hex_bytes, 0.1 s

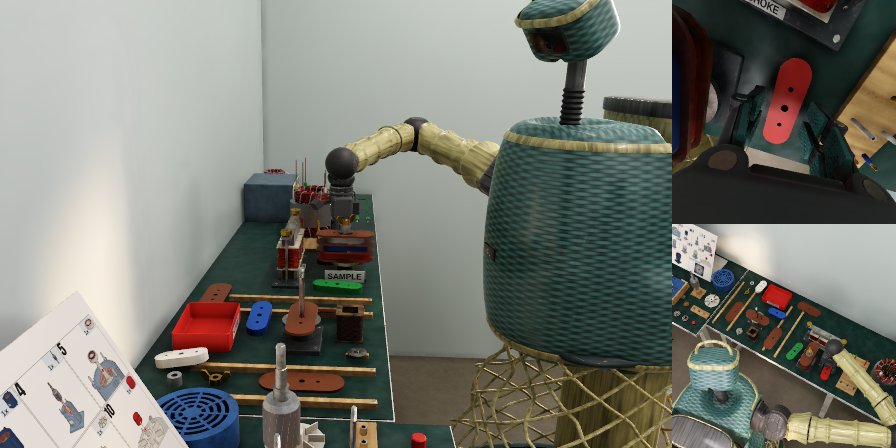R 20 486 1516, 0 100 0, -7 0 100, 55. Base. Camera 534, 0 27 96, 100 -2 0

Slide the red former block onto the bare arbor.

800800800800800800835800800800
